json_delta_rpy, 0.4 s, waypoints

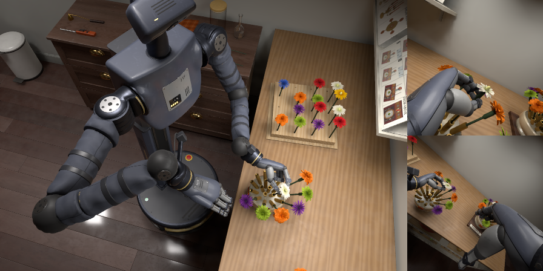R 442 -221 1240, 0 -1 -100, 87 49 0, 96, tips 15 -12 123, 21 106 124, 4 106 125, -13 107 122, -28 104 102. L 575 46 1015, 76 -52 -39, -59 -80 -8, 3, tips 15 -37 124, 23 -56 125, 6 -54 124, -10 -43 56, -22 -42 51. Base. Camera 650 -461 2076, -36 40 -84, 75 66 -1

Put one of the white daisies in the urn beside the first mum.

{"right": {"position": {"x": 0.0, "y": 0.2, "z": 0.1}, "thumb": {"thumb_x": 0.0, "thumb_y": 0.1, "thumb_z": 0.0}}, "left": {"position": {"x": -1.8, "y": 0.8, "z": -6.9}, "grip": 0.00, "thumb": {"thumb_x": 0.3, "thumb_y": -9.6, "thumb_z": -3.0}, "index": {"index_x": -0.5, "index_y": 3.6, "index_z": -1.2}, "middle": {"middle_x": -0.5, "middle_y": 5.1, "middle_z": -2.3}, "ring": {"ring_x": -0.3, "ring_y": 0.6, "ring_z": -0.1}, "little": {"little_x": 0.4, "little_y": 0.0, "little_z": 0.1}}}
